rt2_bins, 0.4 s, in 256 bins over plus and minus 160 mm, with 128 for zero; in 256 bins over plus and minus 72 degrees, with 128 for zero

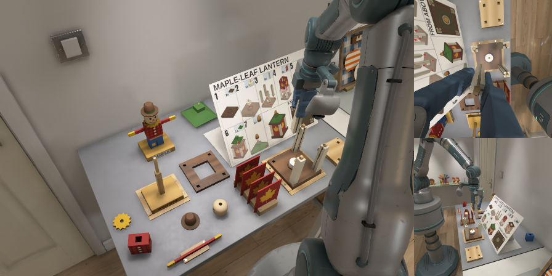R 402 -384 248, 0 -1 -100, -86 50 -1, 19. Base. Camera 39 240 852, 54 -41 -73, -61 -79 -1

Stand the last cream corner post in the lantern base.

0 139 159 68 128 128 159 229 128 128 128
